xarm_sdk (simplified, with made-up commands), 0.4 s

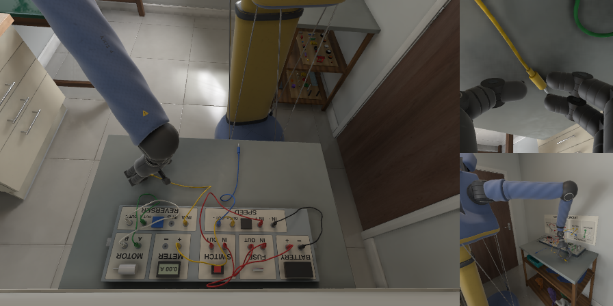R 548 -637 19, -25 -30 -92, 45 -88 16, 20, tips 0 -22 159, 15 20 160, -15 20 160. Base. Camera 961 -482 793, -49 17 -86, 21 97 8
arm.set_servo_cartesian([547.9, -636.6, 19.4, 170.2, 20.8, 23.7])
arm.set_gripper_position(113)
arm.move_thumb(0.0, -22.3, 158.9)
arm.move_index(15.2, 20.5, 160.2)
arm.move_middle(-15.2, 20.3, 160.5)
base.move(0.0, 0.0, 0.0)

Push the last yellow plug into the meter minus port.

arm.set_servo_cartesian([543.6, -639.2, 9.5, 170.2, 20.8, 23.7])
arm.set_gripper_position(114)
arm.move_thumb(0.0, -22.2, 159.0)
arm.move_index(15.2, 20.8, 160.5)
arm.move_middle(-15.2, 20.6, 160.6)
